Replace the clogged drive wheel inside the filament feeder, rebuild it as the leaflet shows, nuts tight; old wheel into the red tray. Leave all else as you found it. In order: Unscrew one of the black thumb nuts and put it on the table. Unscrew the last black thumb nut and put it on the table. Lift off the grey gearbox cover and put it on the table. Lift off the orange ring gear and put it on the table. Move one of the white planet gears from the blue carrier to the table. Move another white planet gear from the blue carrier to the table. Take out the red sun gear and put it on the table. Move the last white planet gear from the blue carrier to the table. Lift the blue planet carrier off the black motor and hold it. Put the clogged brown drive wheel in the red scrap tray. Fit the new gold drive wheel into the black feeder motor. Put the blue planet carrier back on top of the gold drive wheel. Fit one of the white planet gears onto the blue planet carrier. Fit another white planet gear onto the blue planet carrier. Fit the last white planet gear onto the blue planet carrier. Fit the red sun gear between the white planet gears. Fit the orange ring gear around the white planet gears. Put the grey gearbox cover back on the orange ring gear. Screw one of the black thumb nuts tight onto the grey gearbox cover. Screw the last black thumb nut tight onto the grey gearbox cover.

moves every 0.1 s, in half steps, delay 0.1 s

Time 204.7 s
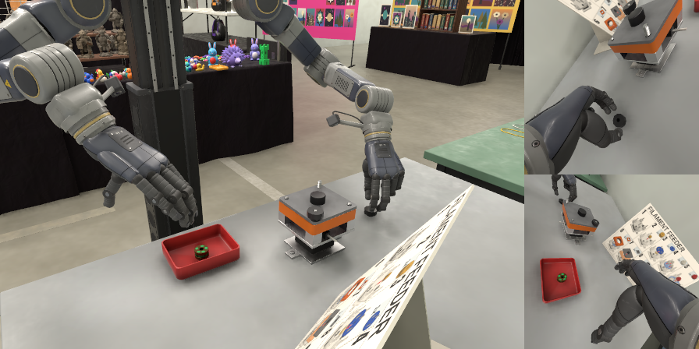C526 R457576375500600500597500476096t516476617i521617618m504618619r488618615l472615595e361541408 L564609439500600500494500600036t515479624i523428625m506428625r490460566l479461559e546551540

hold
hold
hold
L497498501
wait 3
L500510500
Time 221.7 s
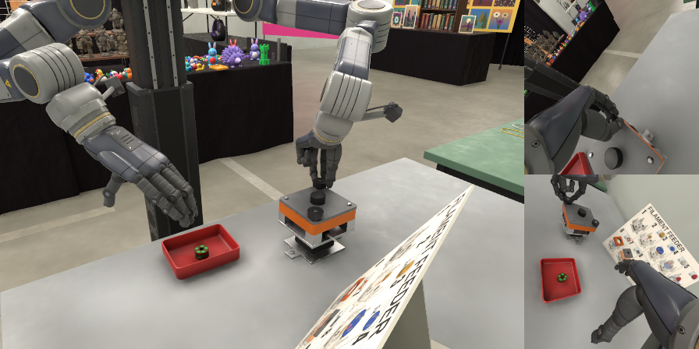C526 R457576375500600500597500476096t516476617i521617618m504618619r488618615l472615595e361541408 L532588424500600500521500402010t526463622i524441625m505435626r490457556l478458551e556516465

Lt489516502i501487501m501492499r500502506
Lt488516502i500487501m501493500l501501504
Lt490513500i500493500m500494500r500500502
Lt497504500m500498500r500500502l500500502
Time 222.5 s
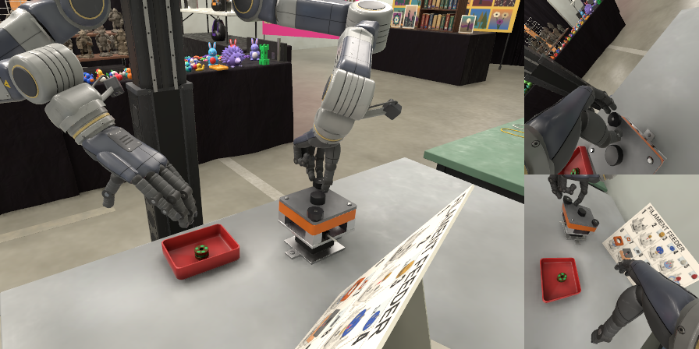C526 R457576375500600500597500476096t516476617i521617618m504618619r488618615l472615595e361541408 L531587423500600500523500403037t515480624i524428625m506427625r490459565l478461558e556516465

Lr500501501l501500501
hold
hold
L501484503
L502466504500498500500e504478500
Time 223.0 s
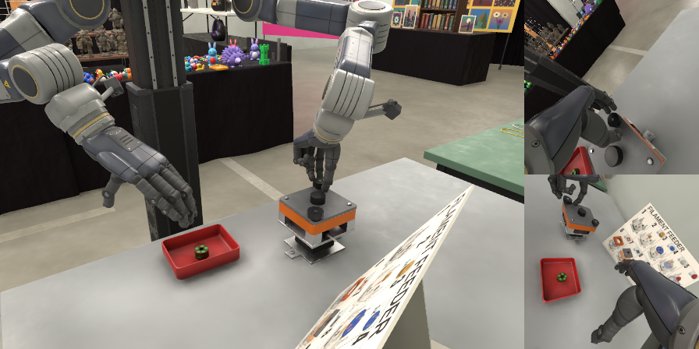C526 R457576375500600500597500476096t516476617i521617618m504618619r488618615l472615595e361541408 L531586424500600500523500403037t515480624i524428625m506427625r490460566l479461559e557516465

L507448508500486500500e515454513
L512438516500472500500e523450525
L524442527500464500500e532456546
L533452539499464502500e534456554
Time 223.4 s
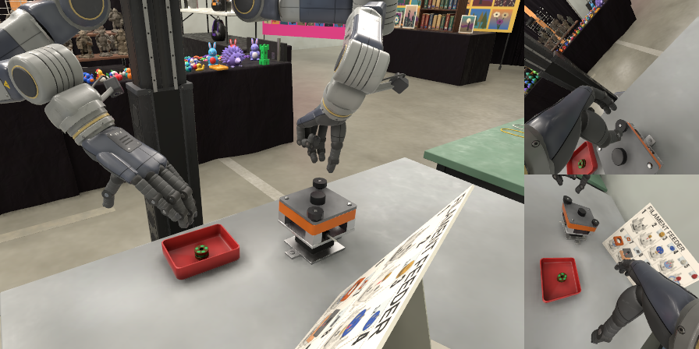C526 R456576375500600500597500476096t516476617i521617618m504618619r488618615l472615595e361541408 L534574426500600500541500409037t515480624i524428625m506427625r490460566l479461559e562506470

L541464549499464502500e532464564
Re499496497 L546476552500464500500e531478571
L545486554502464501500e527492570
L545490551502466501500e521492572
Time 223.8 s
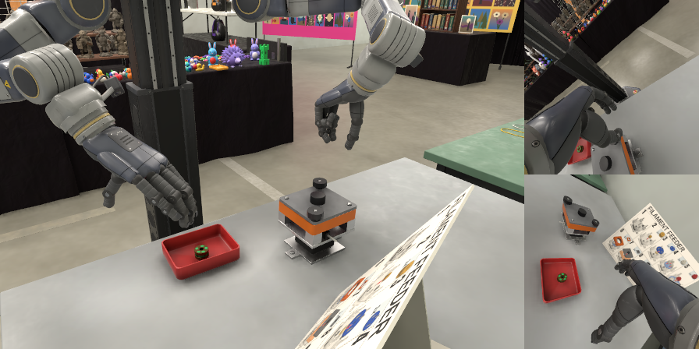C526 R457576375500600500597500477096t516476617i521617618m504618619r488618615l472615595e361540408 L544568437500600500564500423037t515480624i524428625m506427625r490460566l479461559e569500486

L535496543500474500500
L524496530500482500500
L512498516500490500500
L503500506500488500500
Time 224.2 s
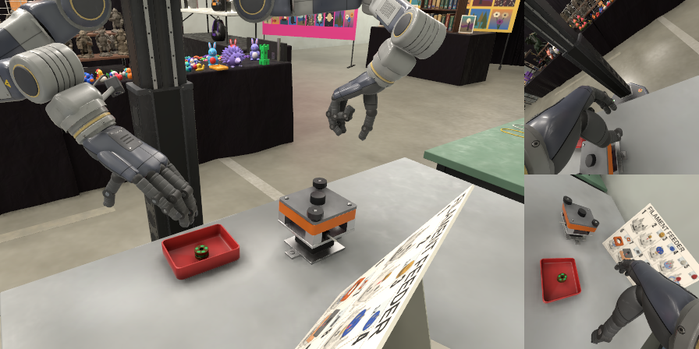C526 R457576375500600500597500476096t516476617i521617618m504618619r488618615l472615595e361540408 L550568444500600500575500434037t515480624i524428625m506427625r490460566l479461559e571499496

L501500503500454500500e505502532
L499500502500412500500
L500500504500394500500
L500498504500392500500
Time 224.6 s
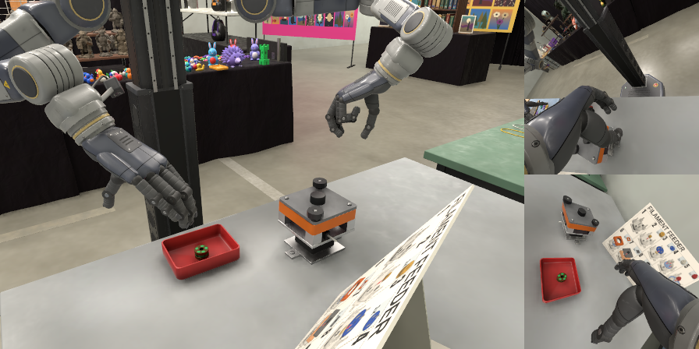C526 R457576375500600500597500476096t516476617i521617618m504618619r488618615l472615595e361541408 L550568444500600500599500484037t515480624i524428625m506427625r490460566l479461559e572502510

L499498502500390500500e490504602
L499498502499390502500e481488602
L499498502497390501500
L497498501498398499500e473462576
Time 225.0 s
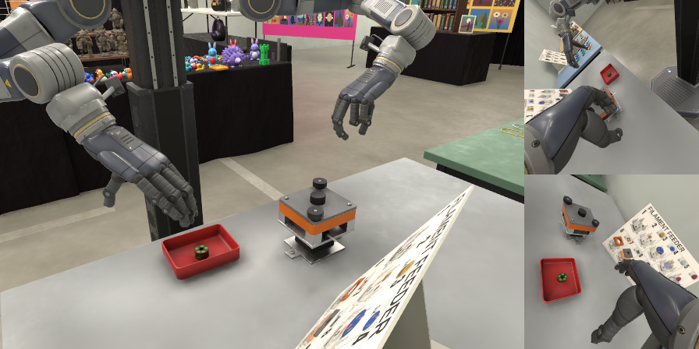C526 R457576375500600500597500476096t516476617i521617618m504618619r488618615l472615595e361541408 L550568444500600500578500562037t515480624i524428625m506427625r490460566l479461559e569500532

L497498501498438499500
L497500501497478501500
L500500500
hold
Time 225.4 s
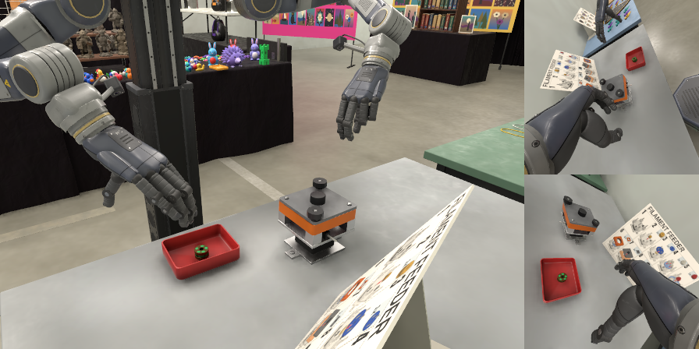C526 R457576375500600500597500476096t516476617i521617618m504618619r488618615l472615595e361540408 L550568444499600500557501582037t515480624i524428625m506427625r490460566l479461559e566496538

hold
hold
hold
hold
